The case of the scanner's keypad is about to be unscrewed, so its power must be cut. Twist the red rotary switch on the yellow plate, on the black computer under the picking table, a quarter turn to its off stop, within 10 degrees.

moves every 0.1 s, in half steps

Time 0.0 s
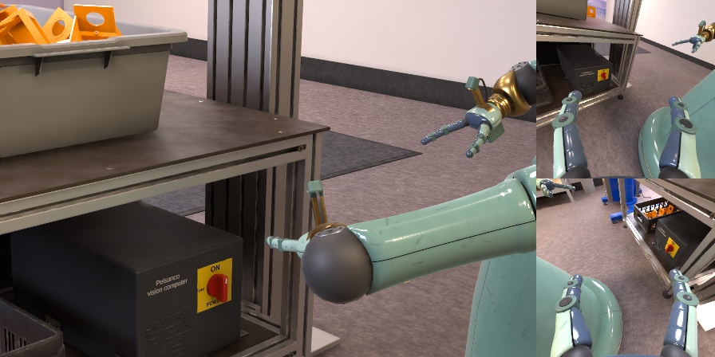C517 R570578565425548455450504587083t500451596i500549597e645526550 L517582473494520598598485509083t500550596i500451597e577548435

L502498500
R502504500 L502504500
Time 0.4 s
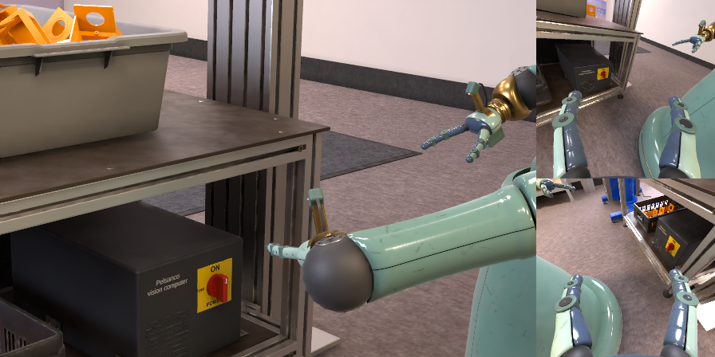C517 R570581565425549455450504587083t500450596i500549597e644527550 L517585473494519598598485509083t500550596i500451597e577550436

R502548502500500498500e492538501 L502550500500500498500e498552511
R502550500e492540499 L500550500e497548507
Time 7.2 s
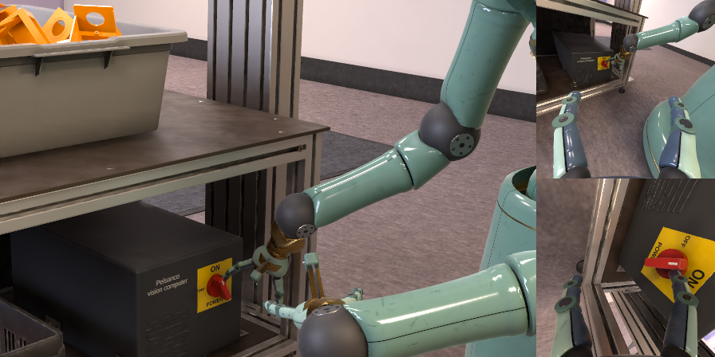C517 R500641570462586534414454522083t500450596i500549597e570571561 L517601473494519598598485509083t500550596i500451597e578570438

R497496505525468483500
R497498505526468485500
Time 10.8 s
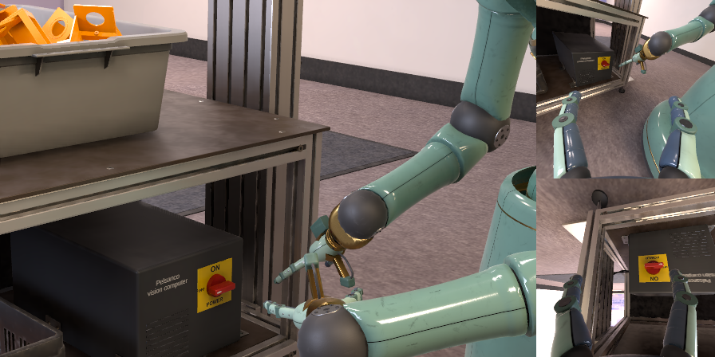C517 R519626558460572557421505438083t500450596i500549597e583570569 L517601473494519598598485509083t500550596i500451597e578570438

hold
hold
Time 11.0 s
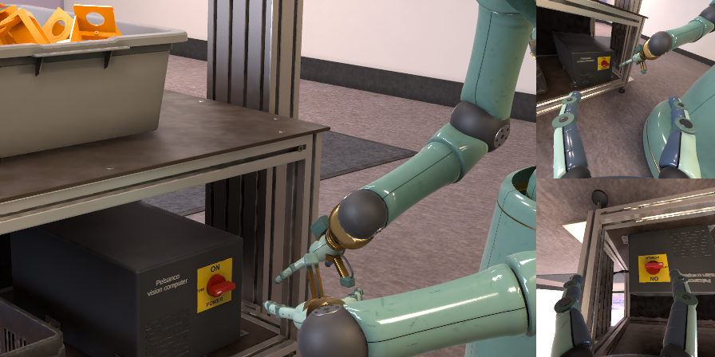C517 R519626558460572557421505438083t500450596i500549597e583570569 L517601473494519598598485509083t500550596i500451597e578570438

done
